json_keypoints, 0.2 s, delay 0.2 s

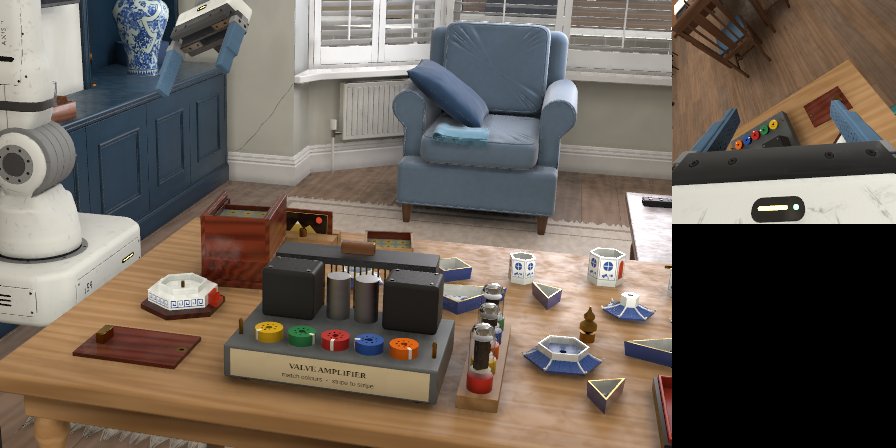R 411 -158 371, -1 -76 -65, -86 34 -37, 110. Base. Camera 886 -1390 568, -20 93 -30, 98 22 2
{"arm": {"points": [412.4, -67.5, 449.1, 466.9, -180.4, 395.0, 354.4, -136.6, 346.6]}, "base": [0.0, 0.0, 0.000]}

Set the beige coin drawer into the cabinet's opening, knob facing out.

{"arm": {"points": [411.2, -65.2, 449.6, 465.8, -178.0, 395.6, 353.5, -134.3, 347.0]}, "base": [-65.1, -7.9, 0.143]}
